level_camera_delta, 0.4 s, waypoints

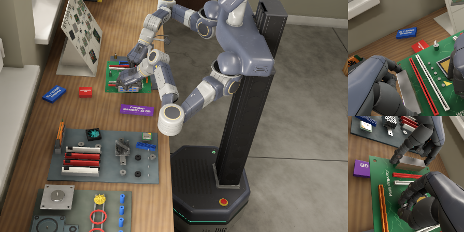R -33 1179 1612, 0 100 0, -52 0 -85, 2, tips 15 38 124, 23 56 125, 5 53 124, -10 43 56, -22 41 51. L -70 1173 1501, -2 97 25, 100 0 9, 60, tips 14 4 125, 14 -96 125, 6 -45 63, -10 -43 56, -22 -42 51. Base. Camera 1293, 7 66 75, 99 -11 0

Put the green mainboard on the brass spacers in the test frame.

R500499498500500500498t502523490i497486494m500495497r499500500l501499501 L500500500500501500485t501477502i502526501m500500500r500500500l500500500 B498405493
